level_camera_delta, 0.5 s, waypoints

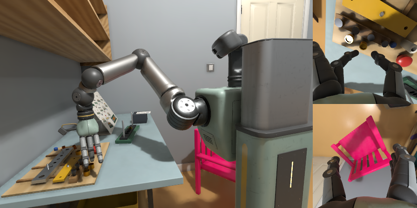R 626 204 1188, 0 100 0, -96 0 -27, 126, tips 0 -75 145, 23 74 147, 0 74 147, -23 74 147. L -273 280 580, 3 100 -5, -46 6 88, 30, tips 0 25 145, 23 -103 129, 0 -23 147, -23 -103 129. Base. Camera 338, -1 15 99, 100 6 0

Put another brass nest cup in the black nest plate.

R500500500500500500500 L498505491500502500501t500501500i500500501m500500500r500500500
